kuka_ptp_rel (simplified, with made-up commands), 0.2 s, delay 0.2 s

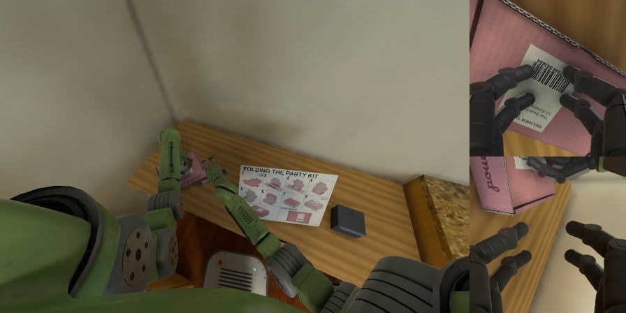R joints -47 -11 41 62 -7 -36 28, 526 220 164, 70 53 -47, 37 29 88, 40, tips 19 -28 147, 18 28 147, -18 28 147, -18 -28 147. L joints 21 8 37 53 42 -121 -3, 526 373 97, 0 0 -100, -92 39 0, 30, tips 19 23 147, 18 -23 147, -18 -23 147, -18 23 146. Torso joints 814. Base. Camera 106 14 852, 59 9 -81, 16 -99 0

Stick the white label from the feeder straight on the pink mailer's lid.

R: PTP_REL {A1 -0.03, A2 0.21, A3 -0.09, A4 -0.19, A5 -0.06, A6 0.01, A7 0.05}
R: GRIP(40.1)
L: PTP_REL {A1 4.54, A2 -2.00, A3 4.38, A4 0.97, A5 5.14, A6 -5.66, A7 -2.70}
L: GRIP(30.5)
